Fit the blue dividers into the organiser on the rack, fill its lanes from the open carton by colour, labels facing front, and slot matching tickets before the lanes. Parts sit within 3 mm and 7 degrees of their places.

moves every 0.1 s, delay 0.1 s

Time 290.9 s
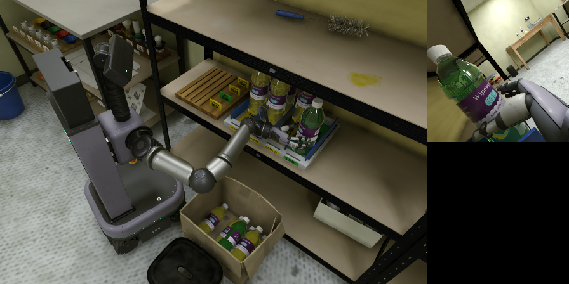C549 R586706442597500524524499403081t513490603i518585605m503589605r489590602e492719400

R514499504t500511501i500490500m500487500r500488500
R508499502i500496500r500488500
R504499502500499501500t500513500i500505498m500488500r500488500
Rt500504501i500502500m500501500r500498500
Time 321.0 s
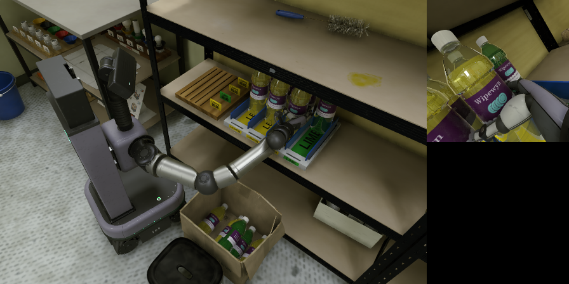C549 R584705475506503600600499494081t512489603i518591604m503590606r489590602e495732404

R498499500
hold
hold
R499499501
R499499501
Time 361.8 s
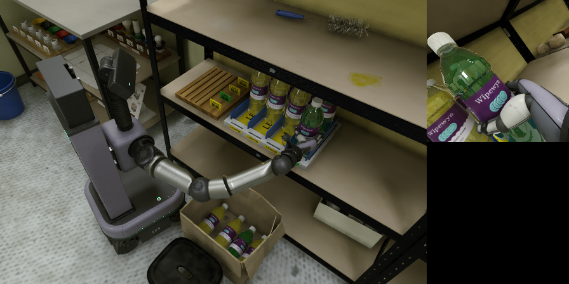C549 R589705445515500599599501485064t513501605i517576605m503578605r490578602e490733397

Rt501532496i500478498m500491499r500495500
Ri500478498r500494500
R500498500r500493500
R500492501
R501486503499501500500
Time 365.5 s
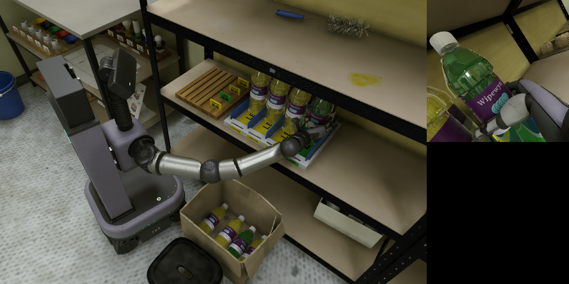C549 R602705459523504597597501477081t513492604i518587605m504586605r490587602e499728413

R489499470499500499500
R479500461498499498500
R466503457495497497500
R453506457492496496500
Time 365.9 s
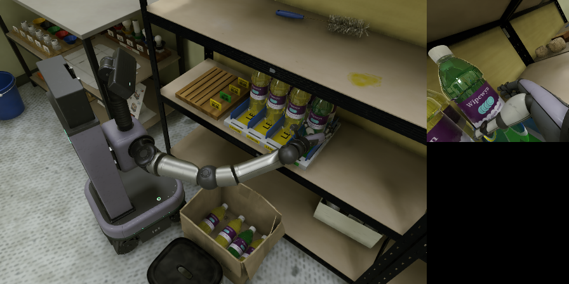C549 R598705450523505597597499477081t513492604i518587605m504586605r490587602e496729407

R444511459490495497500
R439515461489496498500
R438520463488497502500
R438524465487499506500
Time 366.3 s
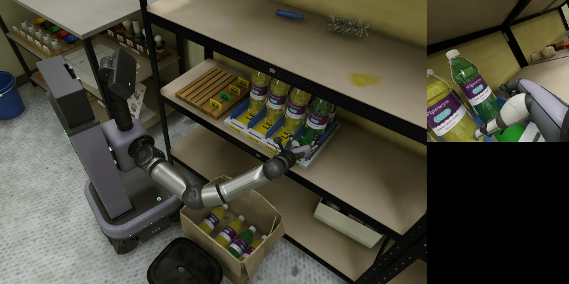C549 R581709437519514597598494481081t513492604i518587605m504586605r490587602e484736390

R440529467485502511500
R442532469485504515500e458524475
R444535471484506518500e459518479
R447537473484507519500
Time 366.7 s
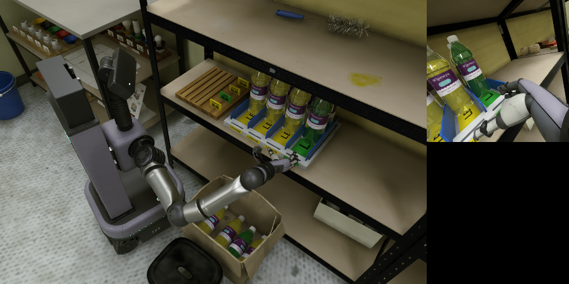C549 R562719426519531593598503479081t513492604i518587605m504586605r490587602e470746380

R450538476484507520500
R454540479483506520500
R456542481483505521500
R459544483482504520500
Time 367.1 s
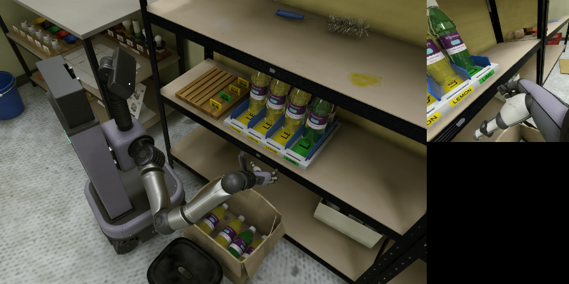C549 R546732418517551585594519470081t513492604i518587605m504586605r490587602e458750374

R461545485482503520500
R464546488482501520500
R466548490482500520500
R468549491481499520500
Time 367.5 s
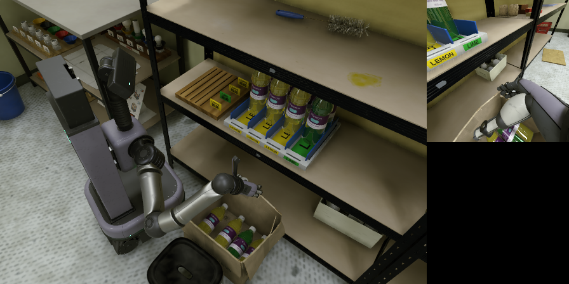C549 R532749412504571571586534461081t513492604i518587605m504586605r490587602e448752372

R469550492481499519500e485492497
R471550493481498519500e487489497
R471550493482498519500
R472551494482498519500
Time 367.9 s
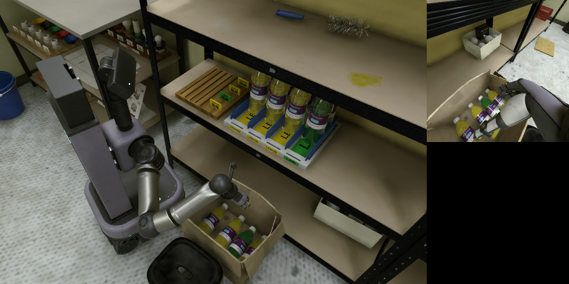C549 R523764410489582557579542455081t513492604i518587605m504586605r490587602e444750371

R474547494483498518500
R478540495486498515500
R484527497490498511500
R491515498494499506500
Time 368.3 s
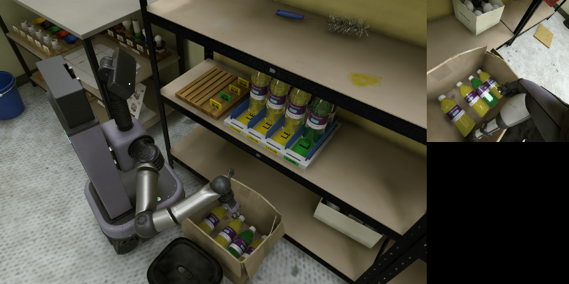C549 R514780407471587540571548449081t513492604i518587605m504586605r490587602e442747371

hold
hold
hold
hold
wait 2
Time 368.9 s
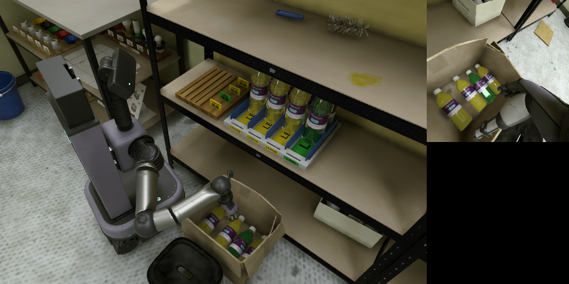C549 R513782407469587538570548448081t513492604i518587605m504586605r490587602e442746371

R501500501
hold
R501500501
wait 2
R499508503499500499500t500504501i500498501m500499500r500497500
R499519505498500499500t500515503i500492502m500496500
R498535509496500498500t500506501i500497501m500499500
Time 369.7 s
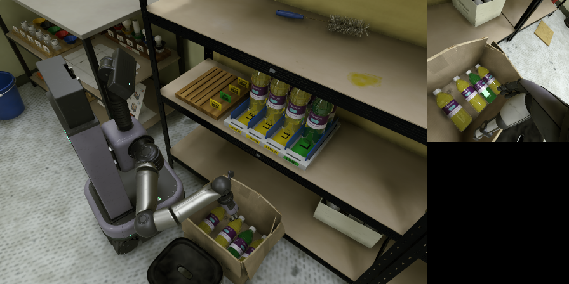C549 R513782407469587538570548448081t513493604i518587605m504586605r490586602e442746371

R497546511495501498500t500515502i500493502m500496501
R495554513495501498500t500494498i500504498m500499500
R495557513494500497500t500502500i500501500m500497500
R495558514494500497500t500511500i500496501m500495500
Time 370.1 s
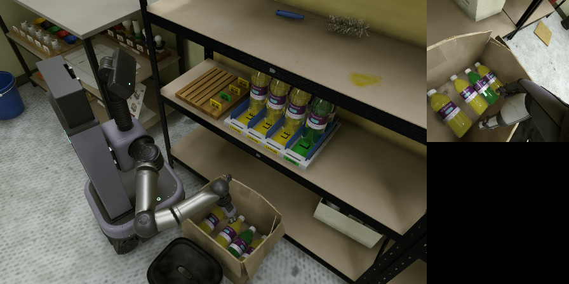C549 R512798410471590533571544445066t513502606i517580607m504583606r490584602e442746371

R495558514494500497500t500494499i500502499m500501500
R495558514494500497500
R495558514494500497500i500505498
R495558514494500497500
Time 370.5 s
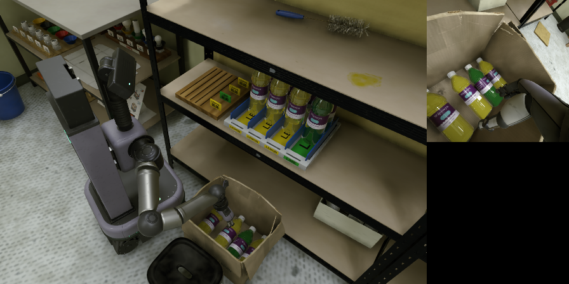C549 R511817414474593527572537442070t513498605i517580607m504582606r490584602e448746371

R495558514494501497500i500504498
R495558514494501497500
R496557513495501497500
R496549511495500498500
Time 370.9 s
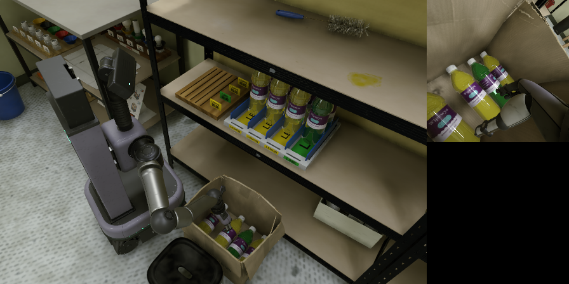C549 R510836419477595521573531439074t513495605i517580607m504583606r490584602e462747376

R497538509496500498500
R498523505
hold
hold
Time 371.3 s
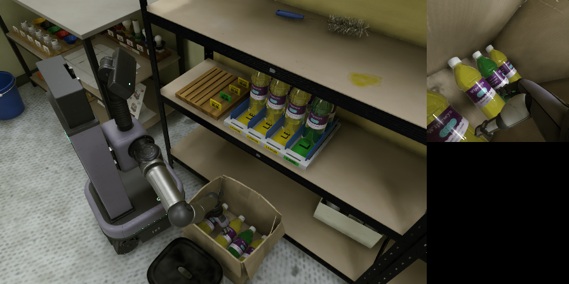C549 R509848421479596517573528438074t513495605i517580607m504583606r490584602e473747381

hold
hold
R500509500
R500518500
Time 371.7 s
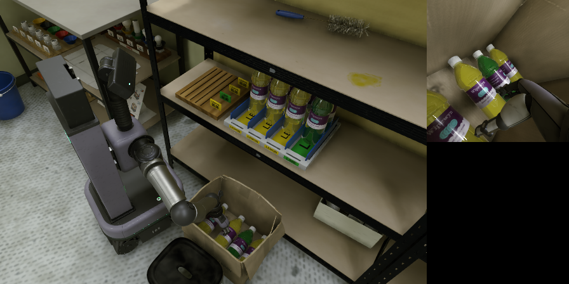C549 R509849421479596517573527438074t513495605i517580607m504583606r490584602e473747382

R500524500
R500524500
R500519500
R499514501
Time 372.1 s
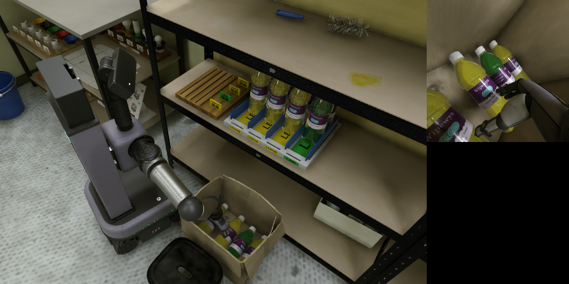C549 R509857421479596517573527438074t513495605i517580607m504583606r490584602e481748387

R495508504
R490503508
R486502512
R484501513500500501500
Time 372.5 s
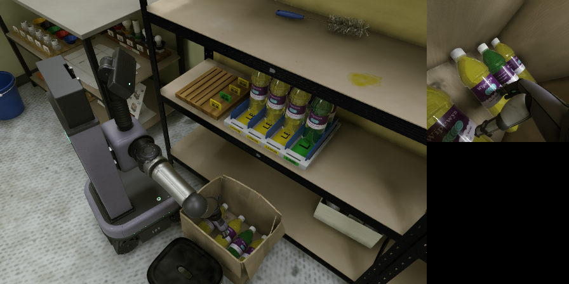C549 R507858422479596517574527438074t513495605i517580607m504584605r490584602e484748390

R486501512
R489500509
R494494505
R499490501499500499500t500498500i500505499m500502500r500501500
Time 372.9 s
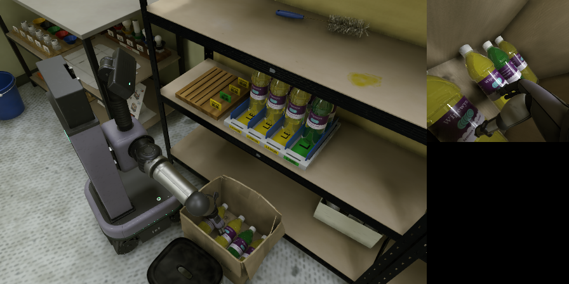C549 R503859426479596517573527438074t513495605i517580607m504583606r490584602e486748392

R506489495498500497500
R513493491496500494500
R517499487493500491500r500501500
R518505485491500489500
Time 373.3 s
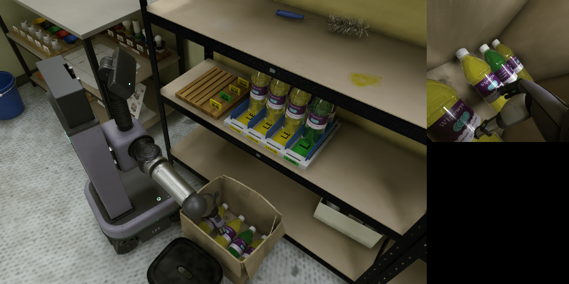C549 R506856424484598513575521437079t513494605i517584606m504585606r490585602e484748390

R517510485490500489500
R516513486490500489500
R511510490493500492500
R506506495496500495500
